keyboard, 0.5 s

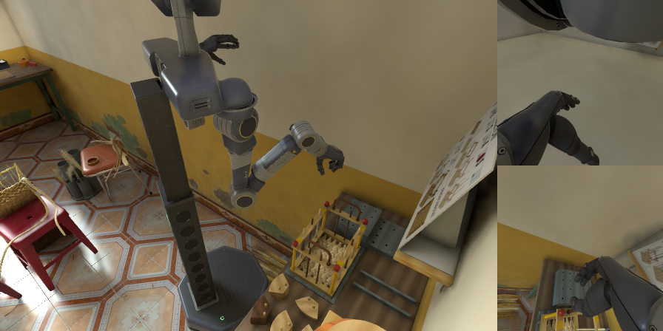R 259 670 816, 7 100 3, 90 -8 43, 27, tips 15 26 125, 23 68 125, 6 68 126, -10 40 66, -21 39 60. L -101 379 1279, 82 45 36, -57 73 38, 96, tips 15 12 123, 21 -106 124, 4 -106 125, -13 -107 122, -28 -104 102. Base. Camera 980, -3 62 79, 100 5 0

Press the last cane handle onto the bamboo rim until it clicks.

R> a1 w3
